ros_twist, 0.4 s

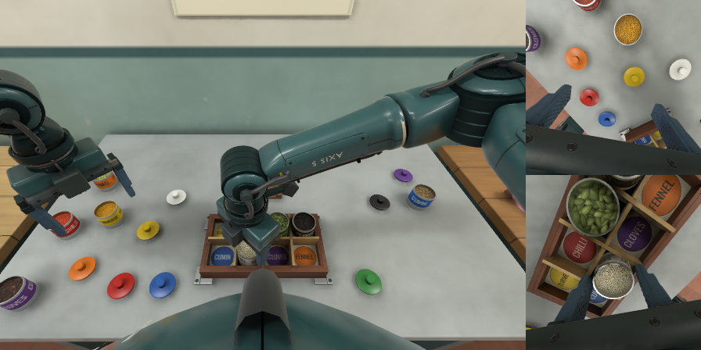R 337 26 58, 0 0 -100, -71 -70 0, 59. L 367 301 149, 0 0 -100, 70 -71 0, 110. Base. Head 0 46. Camera 110 0 499, 70 0 -72, 0 -100 0

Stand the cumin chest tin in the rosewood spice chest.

right_twist: {linear: {x: 0.000, y: 0.000, z: 0.038}, angular: {x: 0.00, y: 0.00, z: 0.01}}
right_gripper: {position: 0.058}
left_twist: {linear: {x: 0.000, y: 0.000, z: 0.000}, angular: {x: 0.00, y: 0.00, z: 0.00}}
left_gripper: {position: 0.110}
cmd_vel: {linear: {x: 0.000, y: 0.000}, angular: {z: 0.000}}
head: {pan: 0.00, tilt: 0.00}
